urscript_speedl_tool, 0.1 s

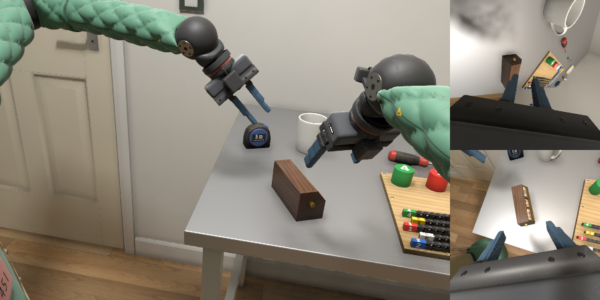R 214 327 650, -16 82 55, 96 0 27, 85. L 92 321 843, 68 73 -7, 72 -66 21, 28. Camera 495, 2 44 90, 100 -5 0

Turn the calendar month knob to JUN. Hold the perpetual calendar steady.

speedl(in_tool([0.000, 0.000, 0.000, 0.00, 0.00, 0.00]), a=5) # right
rq_move(58) # right
speedl(in_tool([-0.003, -0.001, 0.001, 0.00, 0.00, 0.00]), a=5) # left
rq_move(189) # left
